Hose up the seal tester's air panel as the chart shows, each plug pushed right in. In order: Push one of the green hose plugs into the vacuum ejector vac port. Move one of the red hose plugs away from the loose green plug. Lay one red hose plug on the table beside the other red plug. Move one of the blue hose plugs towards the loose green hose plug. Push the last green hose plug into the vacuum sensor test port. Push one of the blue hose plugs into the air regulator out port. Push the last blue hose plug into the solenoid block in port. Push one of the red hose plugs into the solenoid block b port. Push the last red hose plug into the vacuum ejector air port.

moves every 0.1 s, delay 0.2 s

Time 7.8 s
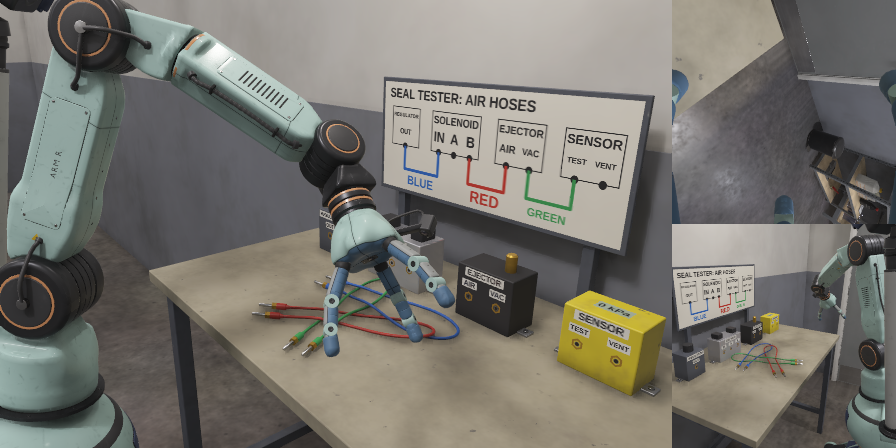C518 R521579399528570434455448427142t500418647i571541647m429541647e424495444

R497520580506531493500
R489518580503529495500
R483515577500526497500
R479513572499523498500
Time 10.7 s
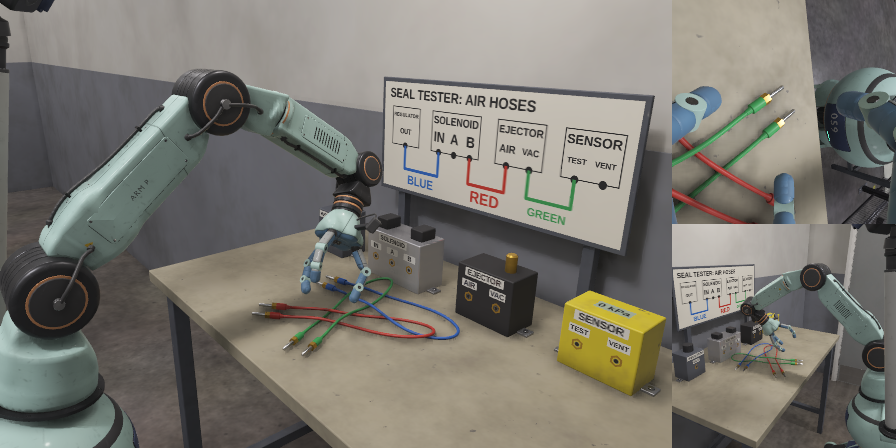C518 R497605482473572436406465500088t500443647i543525647m457525647e452521477

R499516494t500498500
R499518494501500500500t500505499i489493498m511493498
R500515495t500504500i499499500m501499500
R500510497t500509499i492495499m508495499
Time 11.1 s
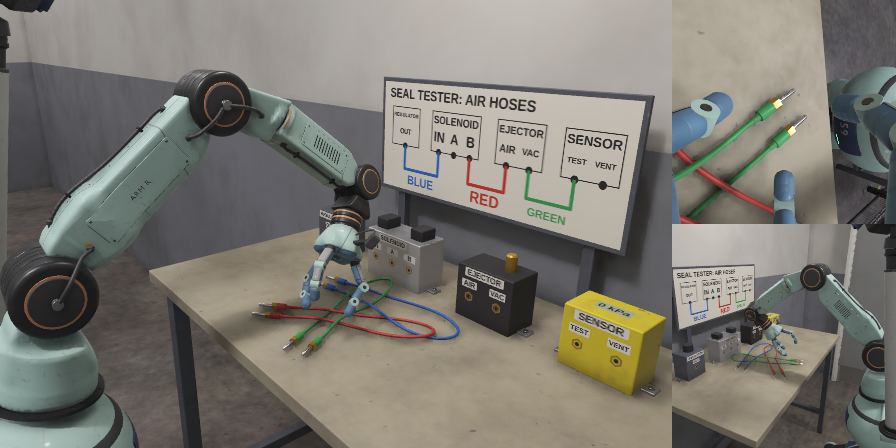C518 R496613479474574438406466499081t500448647i541523647m459524647e452521476

R500505499501500499500t500502501i504503501m496503501
hold
Rt500498500
R500500500
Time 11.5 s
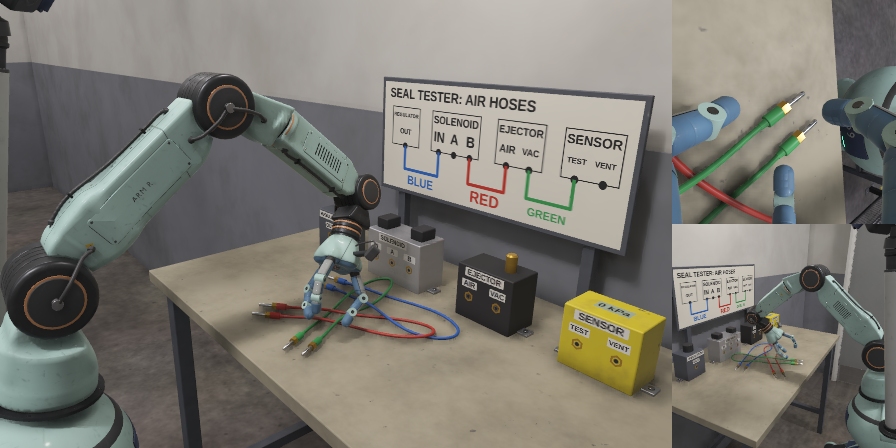C518 R496617478474575439406466499070t500455647i536521647m464521646e454522476

R500500499
R500501493501500499500
R501502486503500498500
R502505479506501498500
R502507475507501497500
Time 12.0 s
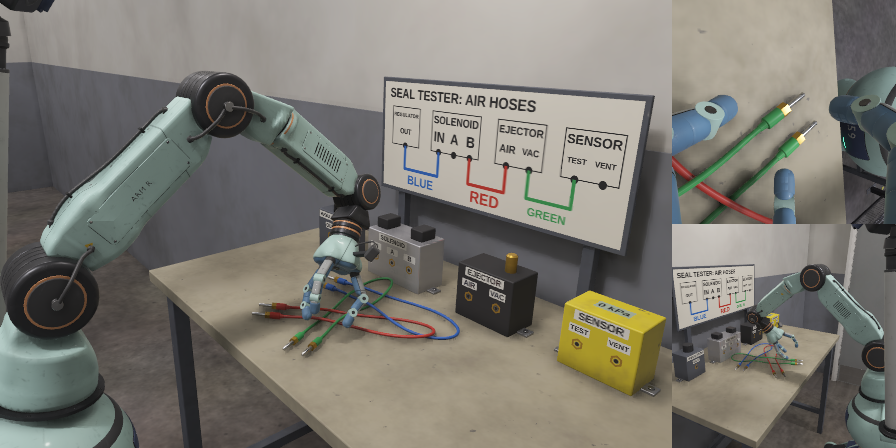C518 R496617478474575439406467499076t500454646i539523647m461523647e453521475

R502510480506500497500
R501511490
R500510497501500500500
R500508499t500505497i496497495m504497495
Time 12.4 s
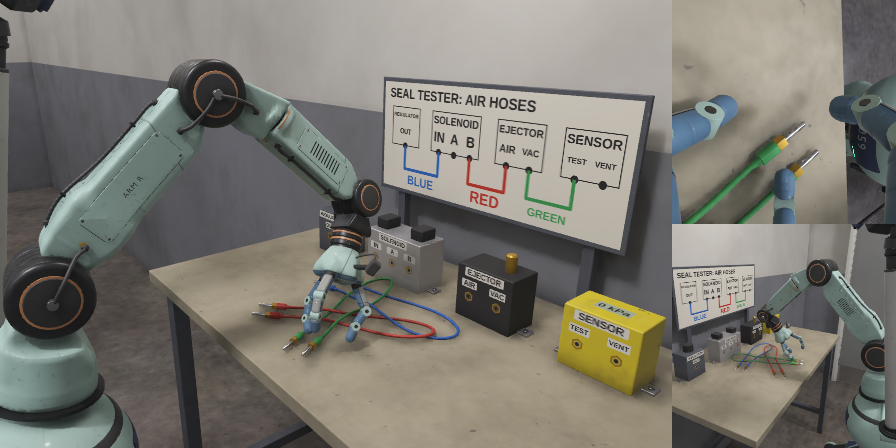C518 R497620468477581446404471497076t500454646i539523647m461523647e452516469

R500506499
R501506500t500507495i492495489m508495489
R501508501t500510492i490494489m511494489
R501509501t500512490i490494492m510494492
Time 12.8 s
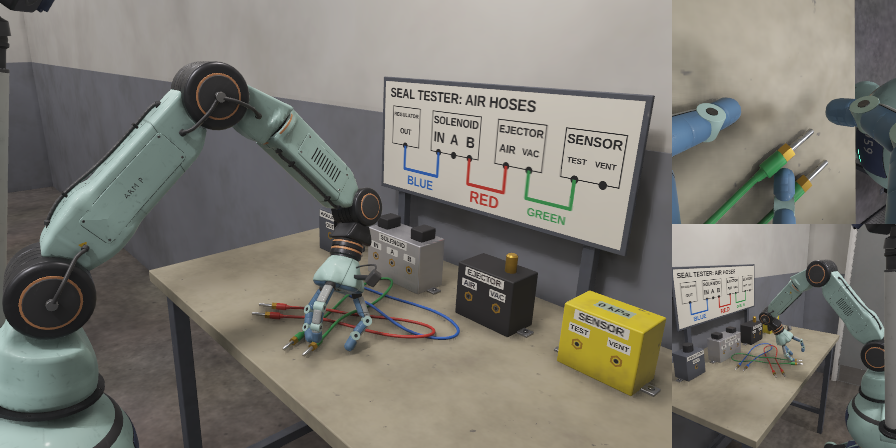C518 R497624467477582447404471497067t500458644i536521643m464521643e453517469

R502509501t500510492i490495496m510494496
R502508502i491495499m508495499
R501505502t500503499i495497500m505497500
R501503502t500503500i496498500m504498500
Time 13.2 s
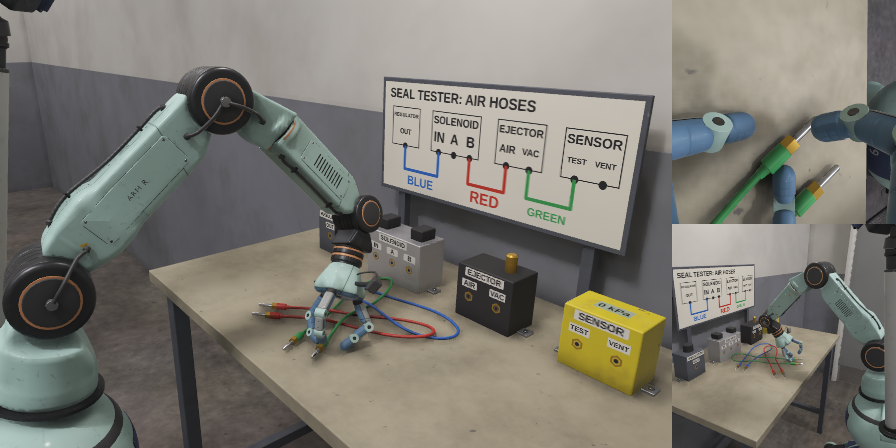C518 R498628467477582447404471497041t500470634i524514633m476514633e455520470

Rt500505501
Rt500502500i498499499m501499499
Rt500504498i496498497m504498497
Rt500505498i493496496m507496496
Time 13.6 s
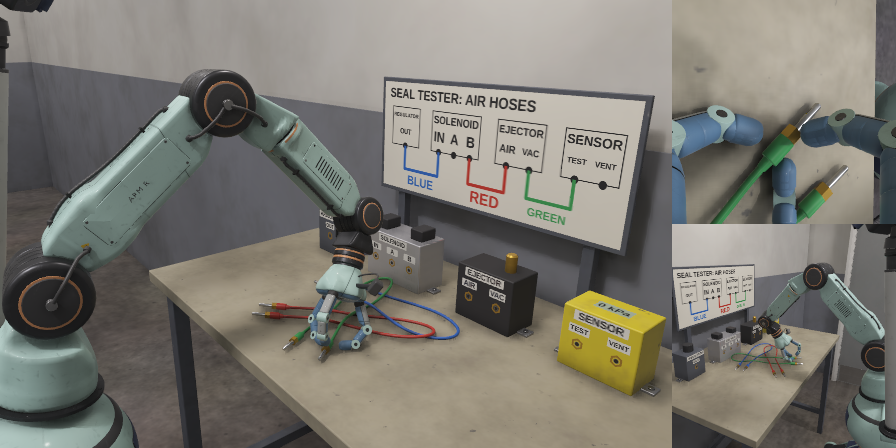C518 R499629468478582447404472497030t500475632i519511633m481511633e455520470

Rt500505498m507496496
Rt500504499i495497498
Rt500498503i505503503m495503503
Rt500497503m493503504
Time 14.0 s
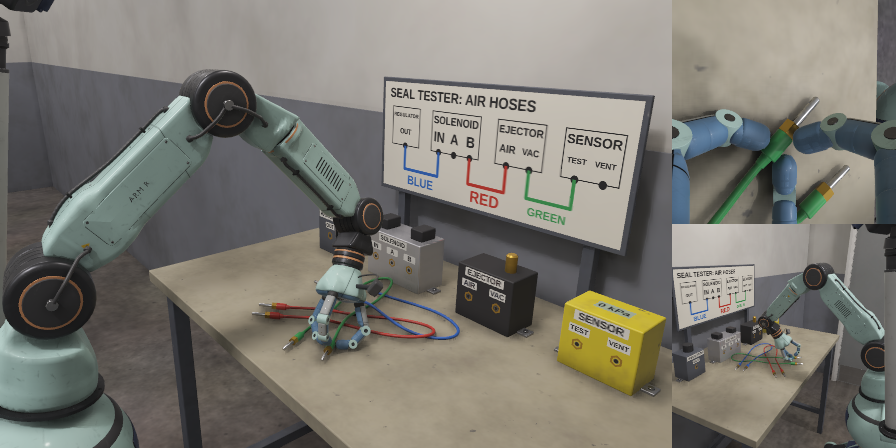C518 R499629468478582447404472496018t500480631i514508630m486508630e455521470

Rt500497503i506503503
Rt500497502m497501501
Rt500497502
hold
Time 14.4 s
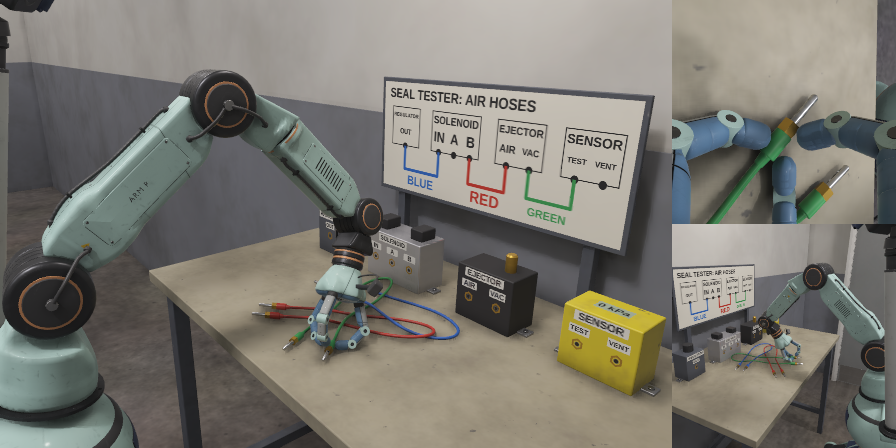C518 R498629468477582447404471496023t500481632i517510632m483510632e456521471

hold
Rt500505500i496498500m504498500
Rt500506500
Ri496498500m504498500
Rt500505499i496497500m504498500
Rt500499499i496497500m500499500
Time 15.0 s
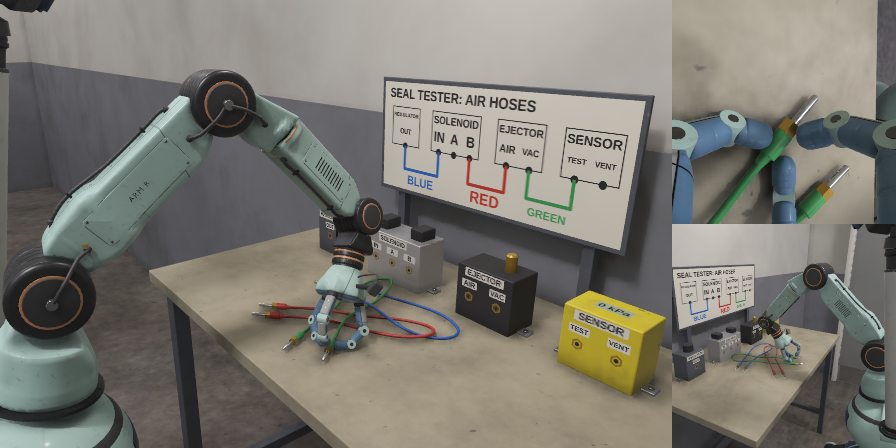C518 R499629468478582447404471496019t500484633i515509632m484509633e456521470

Rt500500499i499499499m501499499
Rt500502498i497498497m504498497
Rt500504498i496499497m505497497
hold
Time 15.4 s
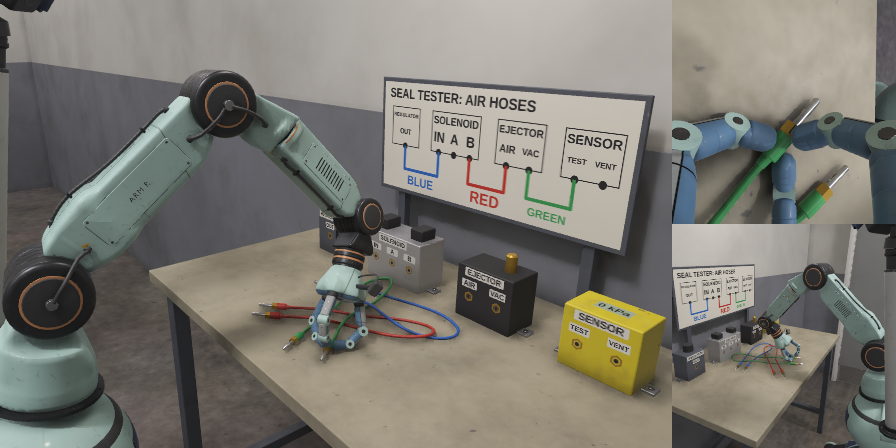C518 R498629468477582447404471496015t500485633i513507633m485508633e456521470

R500499500
R500496500i498499500
R500492500t500502499i500500501m501497499
R499488500m502497498
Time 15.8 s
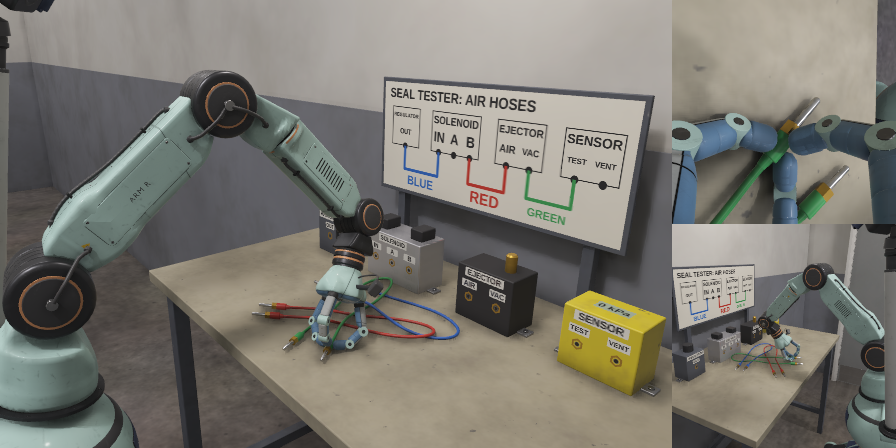C518 R499629468477582447404471496012t500486632i510506630m487509632e456521471

R500484500t500503498i499499500m502496498
R500483500i499499499m503496498
R500486500
R500491500
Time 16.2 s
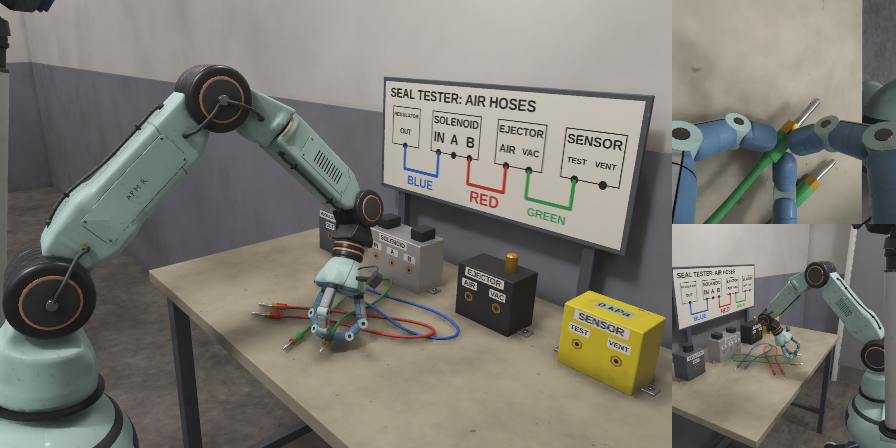C518 R498625468477582447404471496012t500486633i510506631m487508632e454518469

R500496500
hold
hold
hold
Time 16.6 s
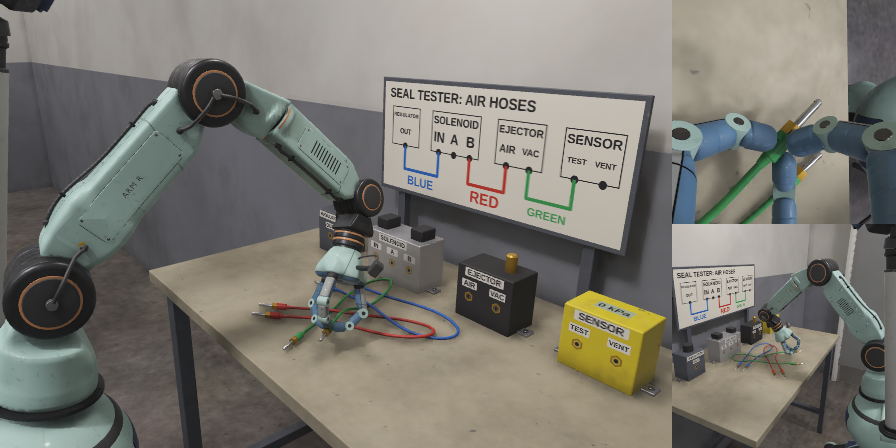C518 R498620468477582447404471496011t500486633i509505630m487508632e452516468

hold
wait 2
R500499500499498499500t500504497i499499500m504496497
R500498500497495497500t500505497i499498499m504495496
R499496501495491495500
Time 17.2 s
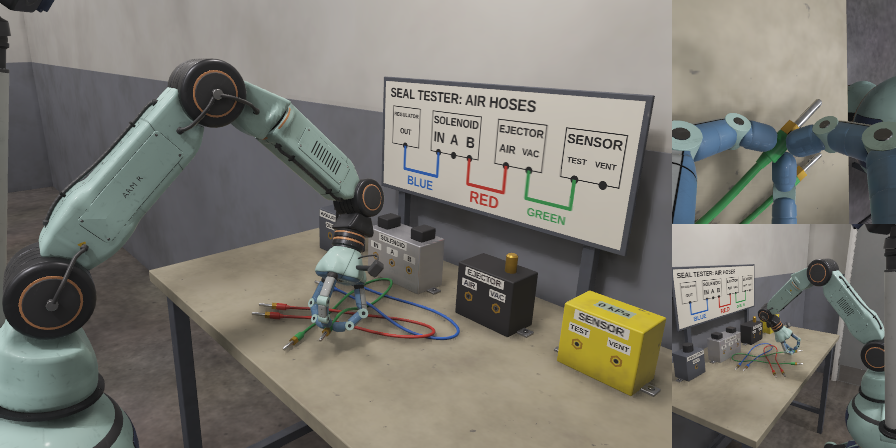C518 R498620468477582447404471496011t500486633i509505630m487508632e452516468

R499495501494488494500
R498494501493487494500
R498494501492486493500i500500501
R499493501491485492500
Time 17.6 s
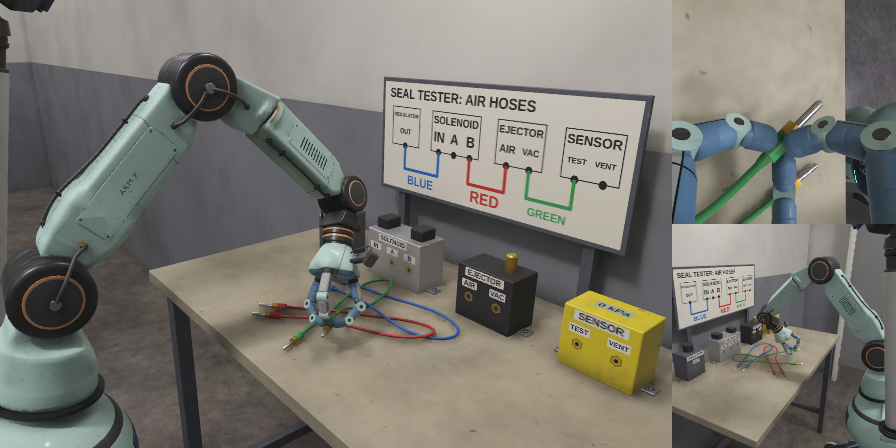C518 R498618468492578438404477484010t500486633i509504629m487508632e448514470

R499493500492485493500
R501494500493485493500
R503494500493485492500
R506494501493485492500
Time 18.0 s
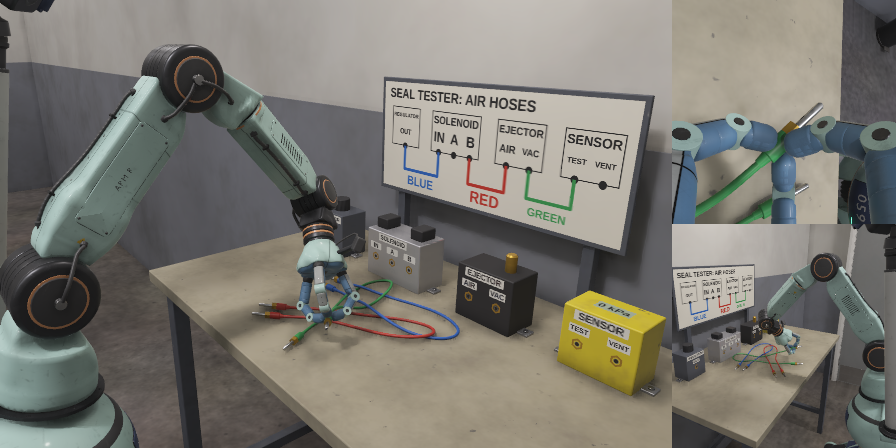C518 R499615468512571431407484468010t500486633i509504629m486508632e442511472

R508494501494485492500
R509494500495484492500
R509494500496484492500
R510493500496484493500
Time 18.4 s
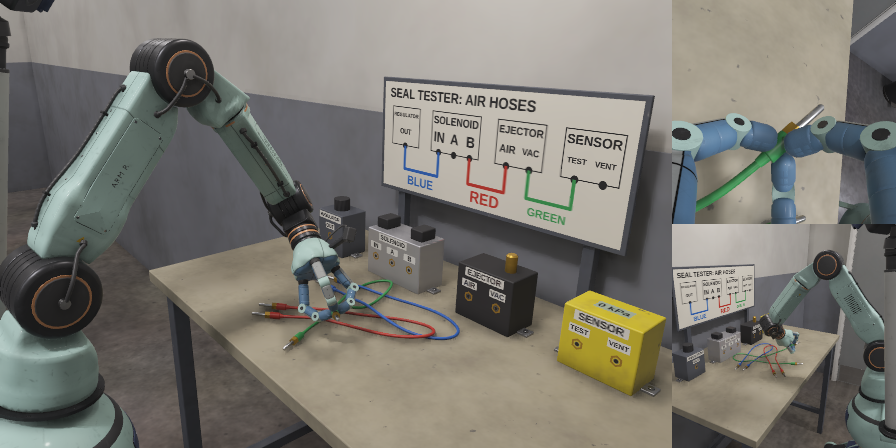C518 R502612468539560430416492446010t500486633i509504629m486507632e438509473

R511493500496484493500
R511493499497484492500t500505496m505494496
R512493499498483492500
R513492499499483493500
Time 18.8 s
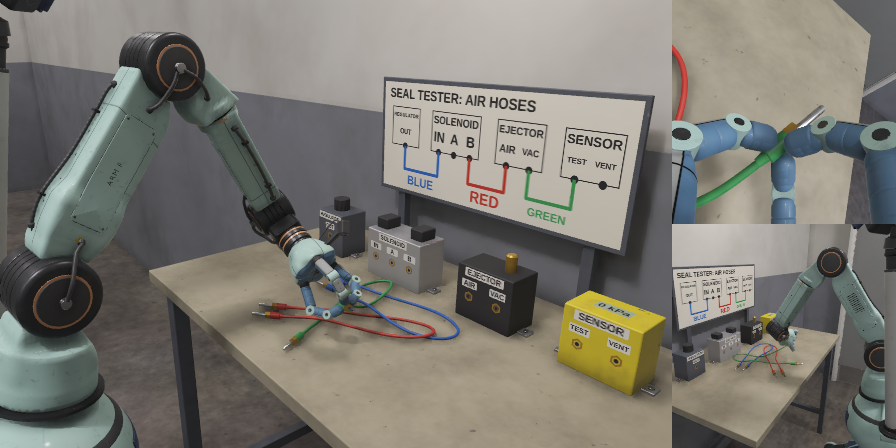C518 R508609468561550439431496428010t500486633i509504629m486507632e435507471

R514492499500483494500
R516494499501483495500t500506495i499500500m506494495
R518496499501482495500t500506496i500500501m505495496
R520498499501482496500i499499500m506494495
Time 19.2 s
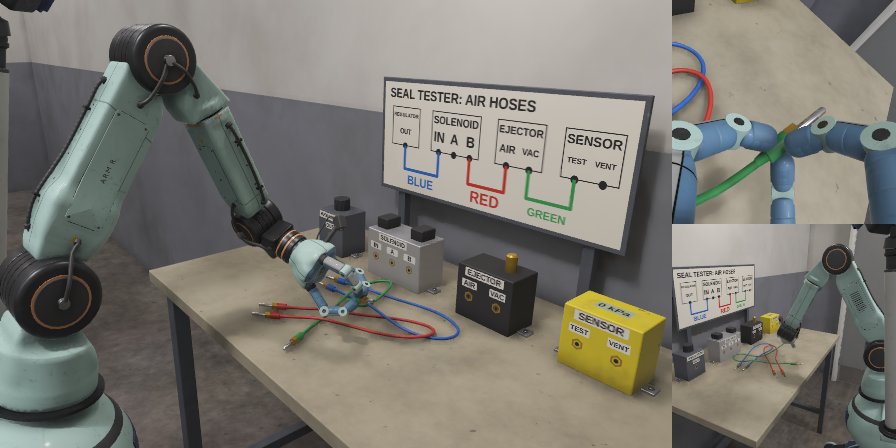C518 R513605468578543454448501414010t500486633i509504629m486507632e433504467

R523500499502482497500t500507495m507494494
R524500499503482497500i498498499m508493494
R525500499503481498500
R527500499502481499500
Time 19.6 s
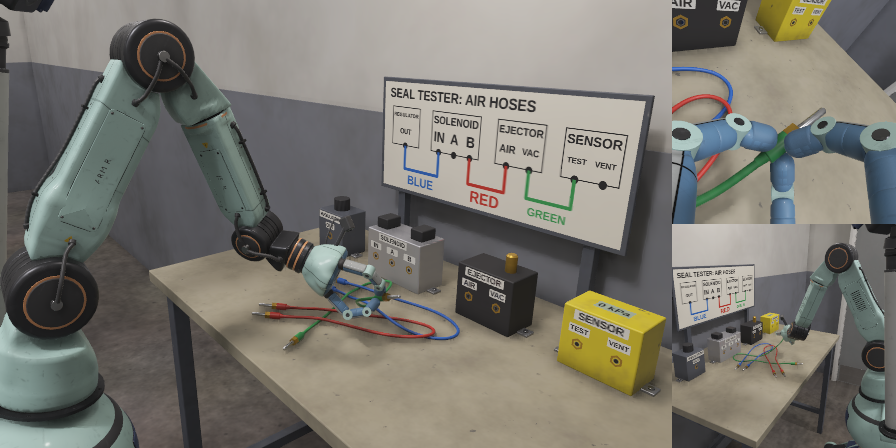C518 R524604469590538480477506403010t500486633i508505629m486507632e434503462

R528500499502482500500i499499500
R528499499501482501500
R528500499499482502500
R527501498498482503500i500500501
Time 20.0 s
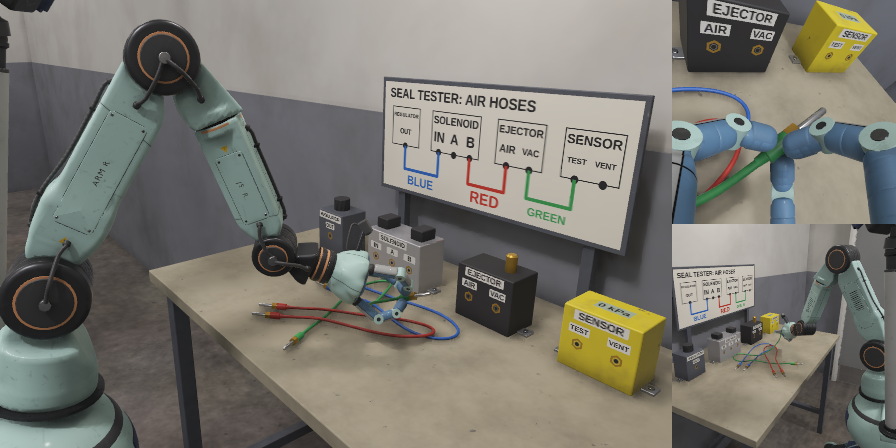C518 R536604470592538507504509400010t500486633i508504628m486507632e439503457

R527502499497482503500
R524506498495483504500
R522509499493484504500
R521511499492484504500i501500502m508493493
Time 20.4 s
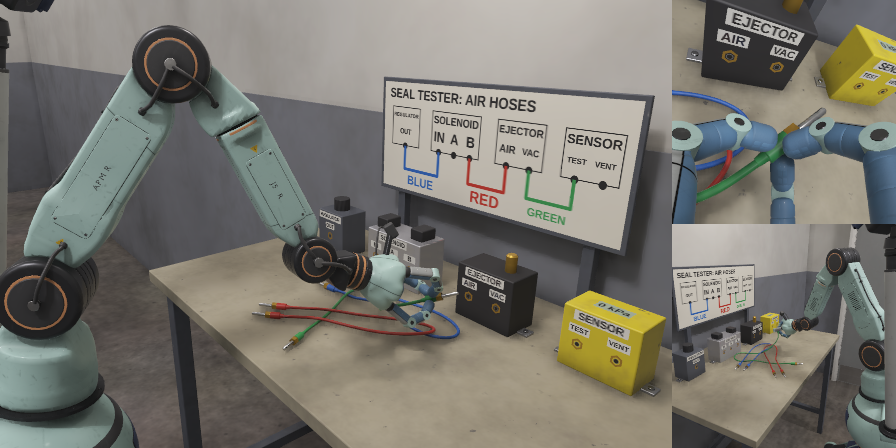C518 R547605470586542529530505405009t500486633i507504628m486507632e445506451

R520511500491485504500
R519511500489485503500
R517511500488486503500
R516511501488487503500
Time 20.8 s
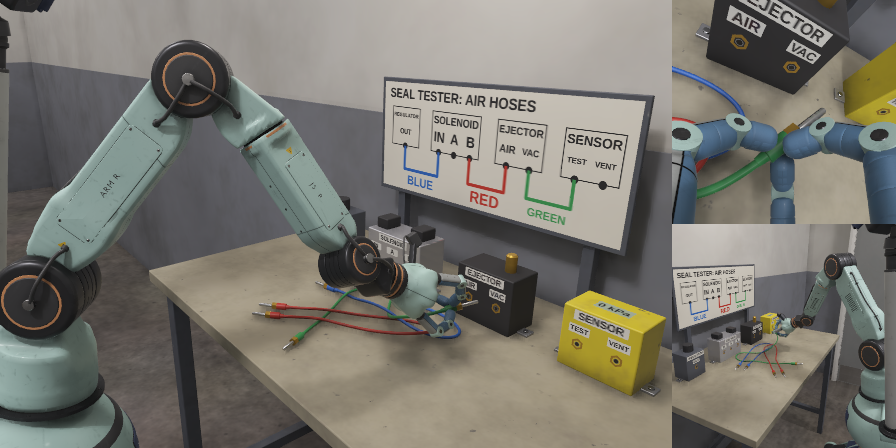C518 R555610470576551540548497413010t500486633i507504629m486507632e453510447

R515510502487488502500
R514509504486488500500t500505496i505502504m506495495
R513508506486488500500
R511508507487489500500
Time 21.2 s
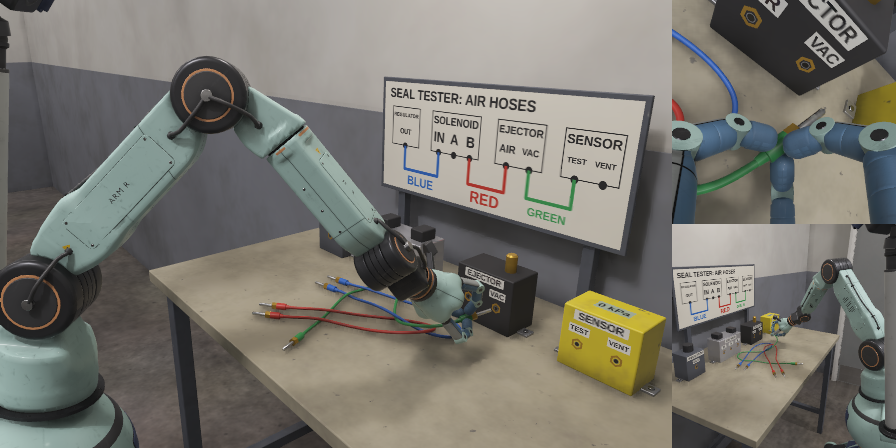C518 R563616471565563543567481428010t500486633i508504629m486507632e459515446

R510507507488490499500t500506495i501500501
R508505506490492499500
R505502504493495500500
R502500502
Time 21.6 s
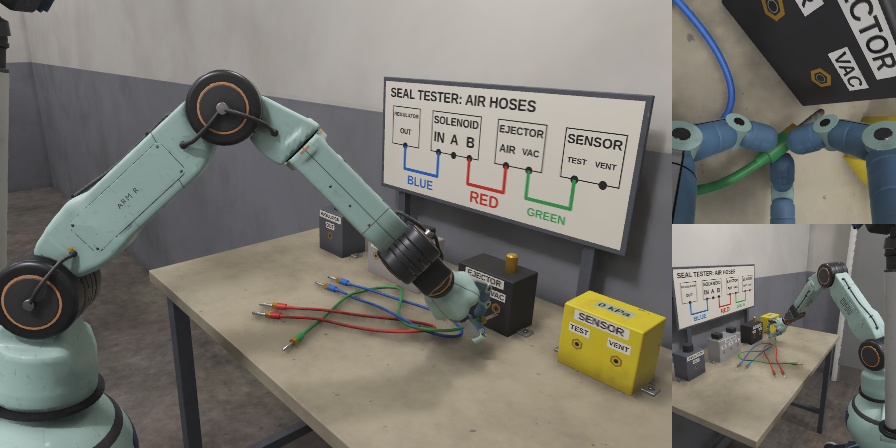C518 R567619474559570541577468444012t500486633i510505631m486507632e463520447

hold
hold
hold
Rt500505496
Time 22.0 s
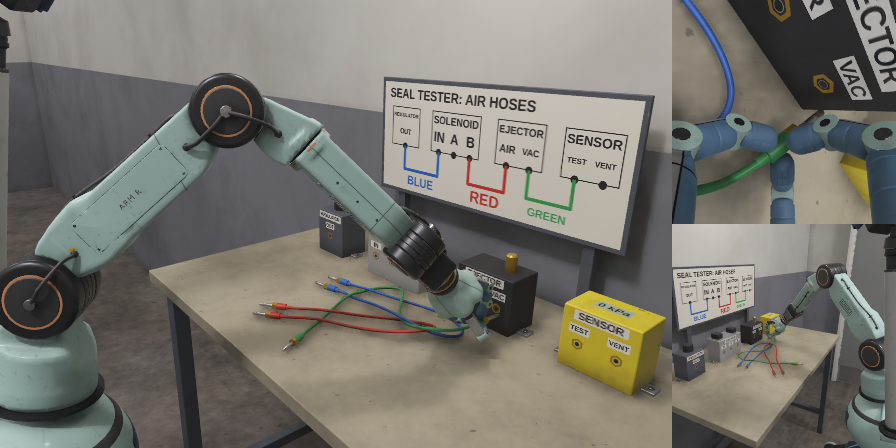C518 R568619475557572539578466448012t500486633i510505631m486507632e464521448

hold
hold
hold
Ri500499500m506496495
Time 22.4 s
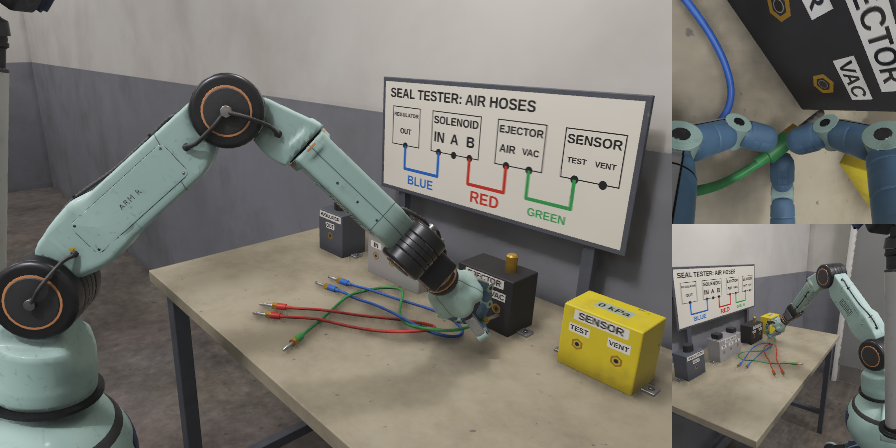C518 R568619475557572539578466448012t500486633i510505631m486507632e464521448

hold
hold
hold
hold
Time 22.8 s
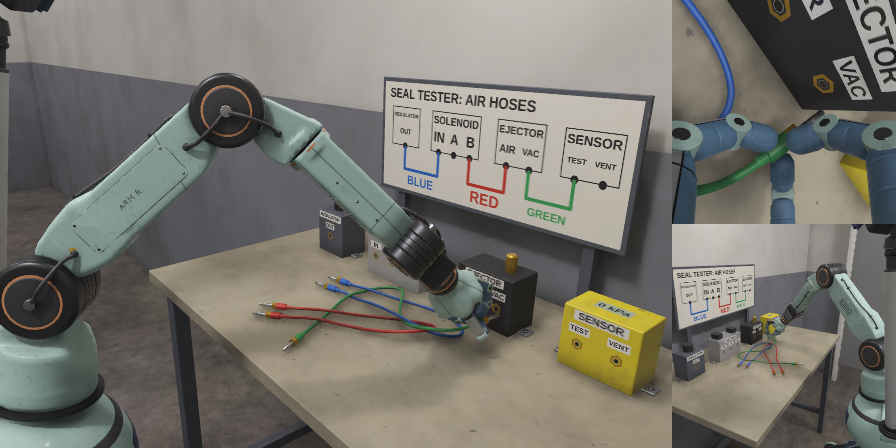C518 R568619475557572539578466448012t500486632i510505631m486507632e464521448

hold
hold
R500500500500499500500
R500500501500497500500t500505497i499500500
R500500503500494500500
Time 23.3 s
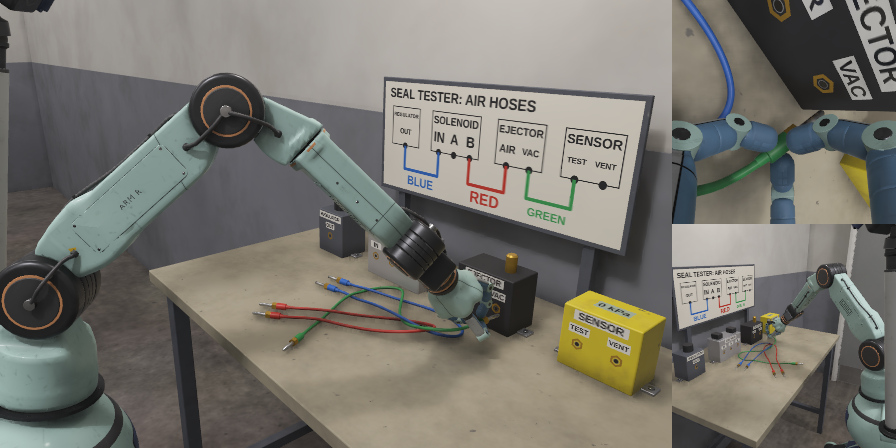C518 R568619475557572539578466448012t500486632i510505631m486507632e464521448

R499500504500491500500
R499500505500488500500
R499499504501489500500
R500499502501493500500
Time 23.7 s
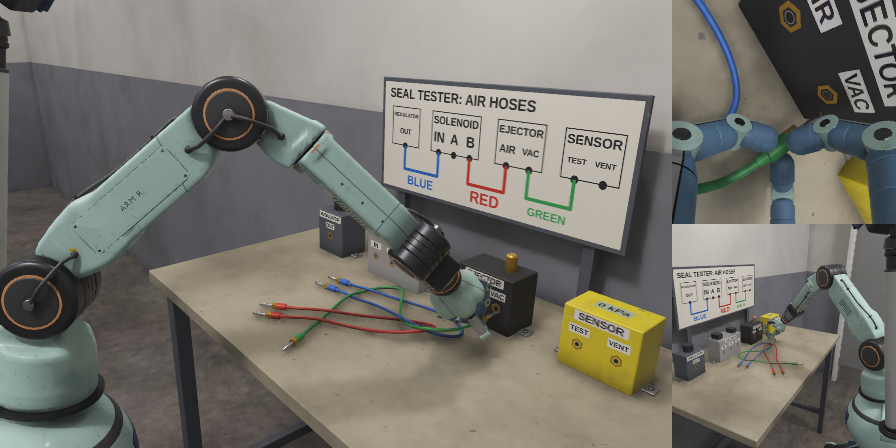C518 R568619476553572545583466457012t500486633i510505631m486507632e465522447

R500499501
R500500501500499500500
Ri499499499m507496496
hold
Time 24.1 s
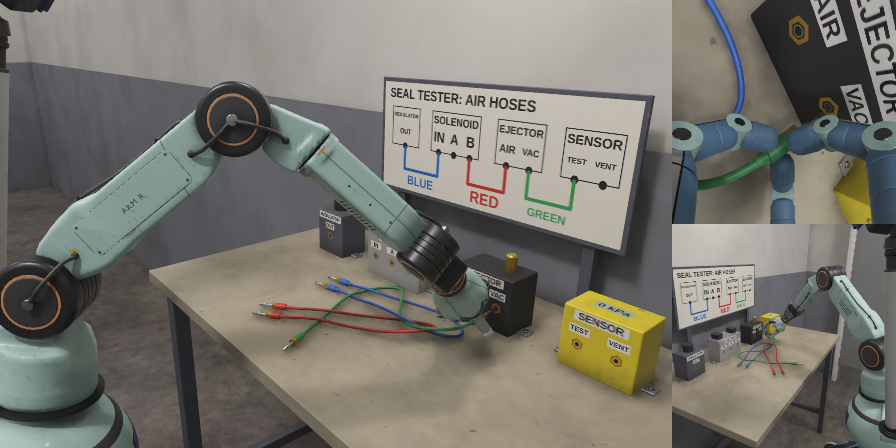C518 R568619477549572550587466464012t500486633i510505631m485507632e467523446

hold
hold
hold
hold
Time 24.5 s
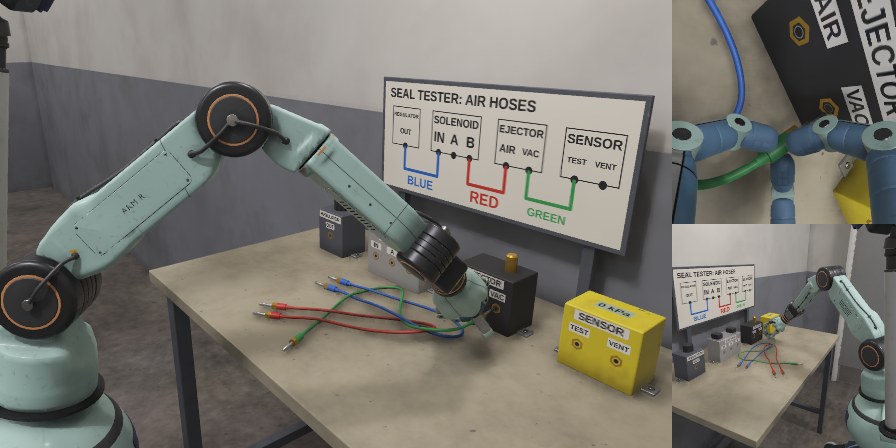C518 R568619478549572550587466464011t500486633i510505630m486507632e467524446

hold
hold
hold
hold
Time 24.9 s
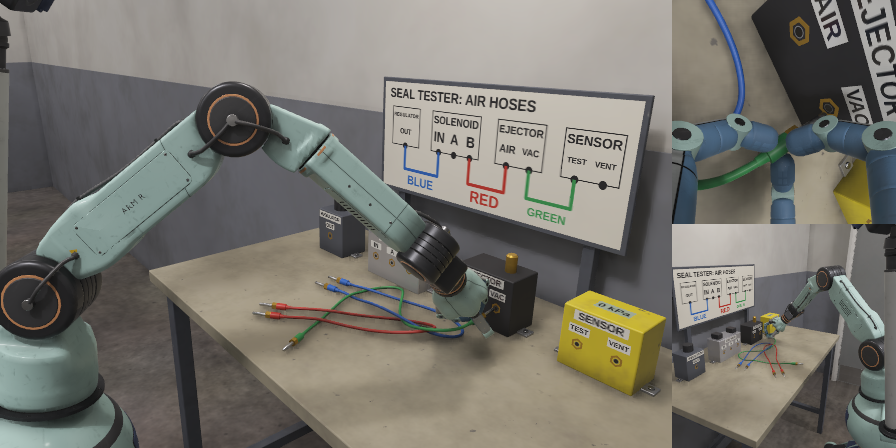C518 R568619478549572550587466464011t500486633i510505630m486507632e467524446

hold
hold
hold
hold
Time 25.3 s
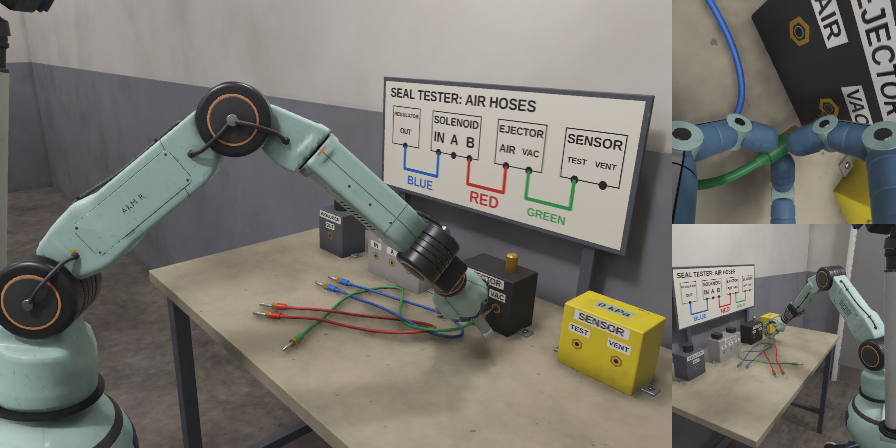C518 R568619478549572550587466464011t500486633i510505630m486507632e467524446

R501502501500498499500
R502504501500497499500
R502503501
R503501501
R503500502
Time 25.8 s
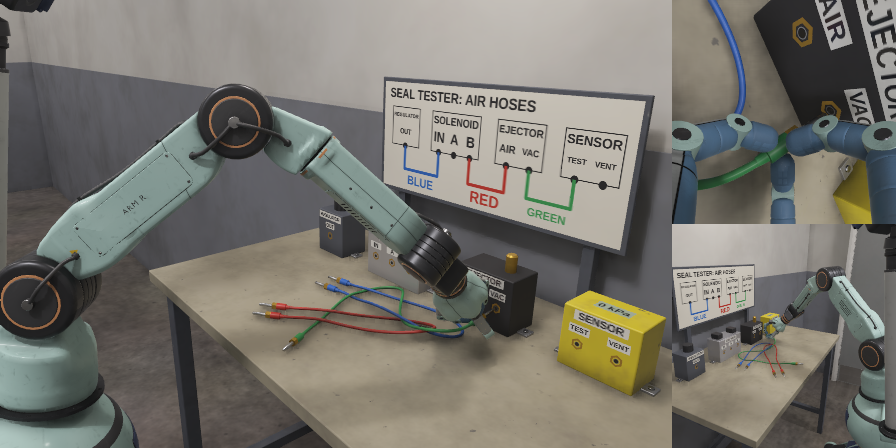C518 R568620478548571551587465466011t500486633i510505630m486507632e468525446

R503500503
R503500503
R503500502
R503500502
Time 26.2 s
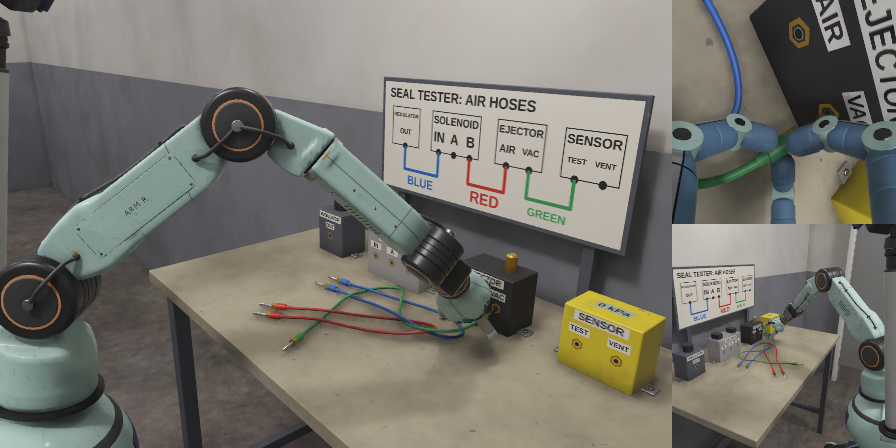C518 R569620479548571551588465466011t500486633i509505630m486507632e469526446

hold
R502498501
R502495501
R502493501
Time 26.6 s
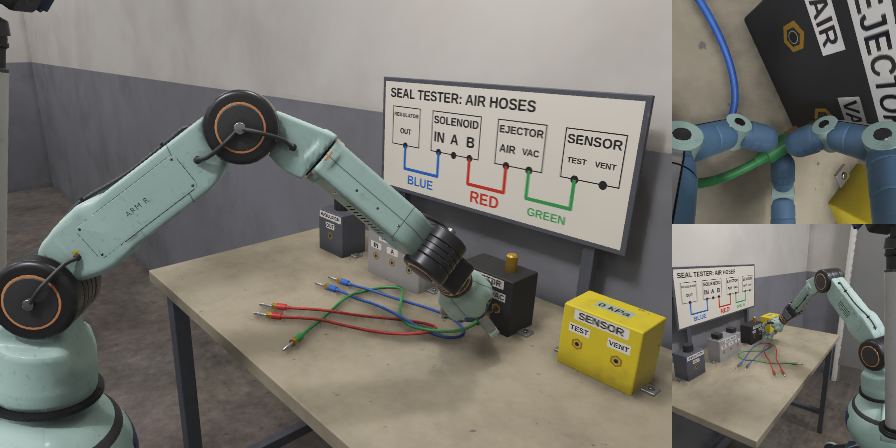C518 R570620480548571551588465466011t500486633i509505629m486507632e469526447

R502493502501499500500t500504497i498500499m507497495
R503496503503499497500t500502498i500501500m505498497
R503499503505500494500i501501501
R503500503507500491500t500503498i500500501m506497497
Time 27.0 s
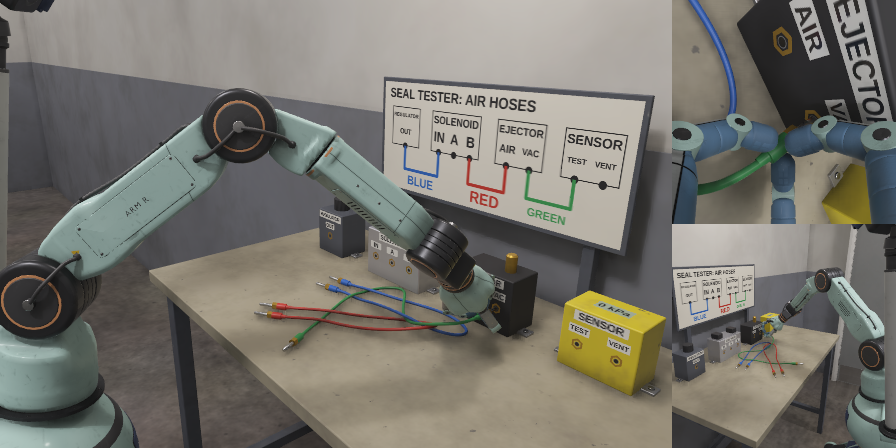C518 R571618480548571552588465467011t500486633i509505629m486508632e469526447

R504500503508500490500t500504498i499499499m506497496
R503500502505500493500i498499499m507496496
Rt500505497i497498498m508496495
Rt500506497i497498498m509495495
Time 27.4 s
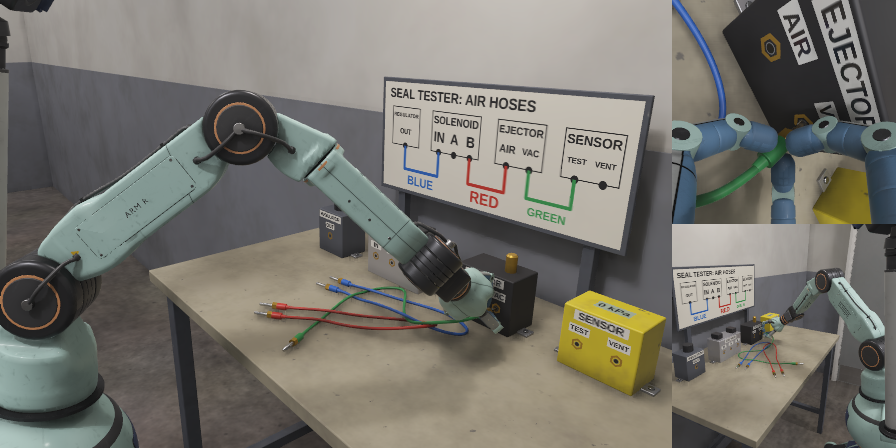C518 R572617481555560558583459463011t500486632i509505630m485508632e470527446

Rm509495494
hold
hold
hold
hold
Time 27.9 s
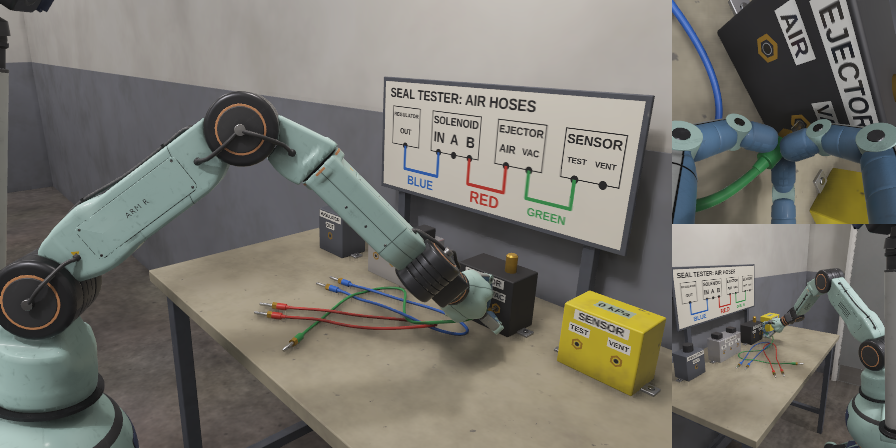C518 R572617481557558559582457462008t500486632i505503627m486508632e470527446

R501499501503500496500
R501499501505500493500t500507496i497499498m512494492
R502499502504500494500t500508495i497498497m513493491
R504499503503500496500
R504499504
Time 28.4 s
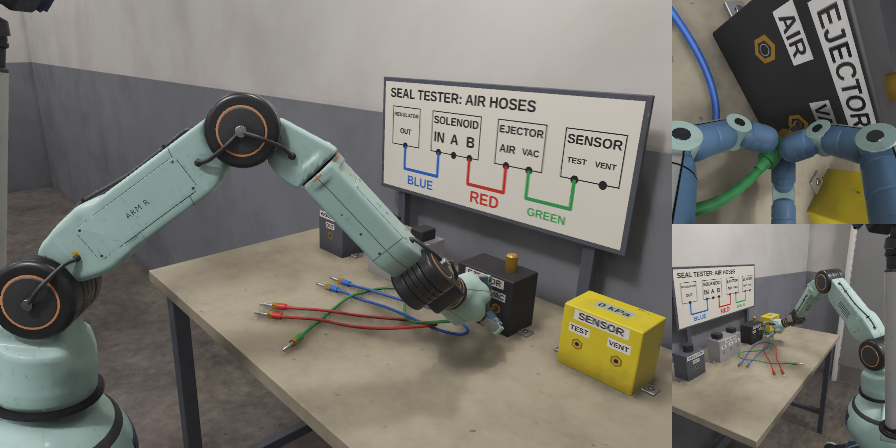C518 R573617481560552561580454460008t500486632i505503627m486508632e470527445

R504499504
Ri498499500
hold
hold
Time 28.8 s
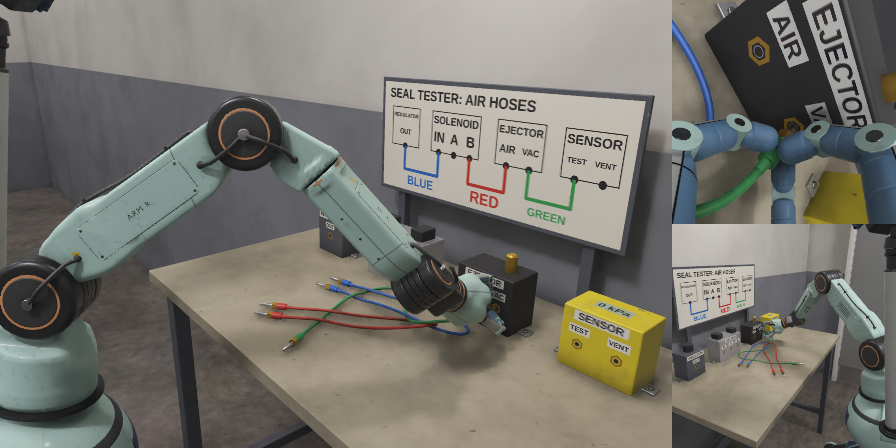C518 R574617482561549562579453459007t500486632i504502626m485508632e471528445

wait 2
Rt500504498i499500500m507497496
Rt500500499i499500500m501500500
Rt500498500i502501500m498501500
R502500502t500495500i504502500m496502500
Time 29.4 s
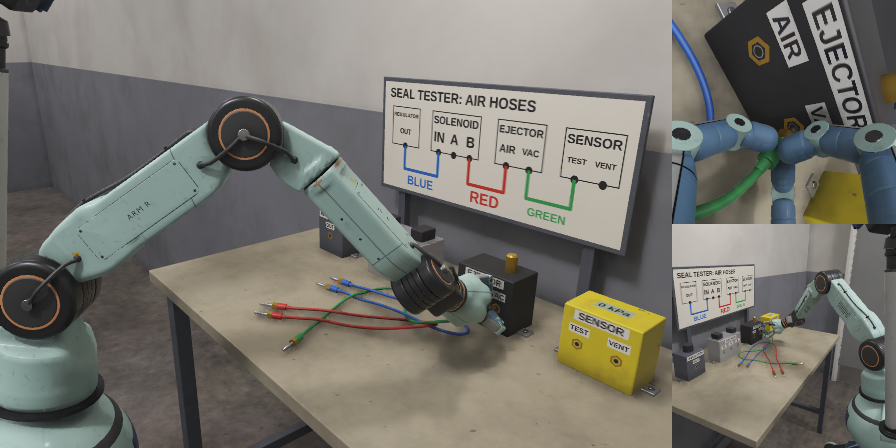C518 R574617482561549562579453459007t500486632i504502626m485508632e471528445

Ri505502500
Ri506503502
Ri507504504m501500500
R500500500t500499500i507504505
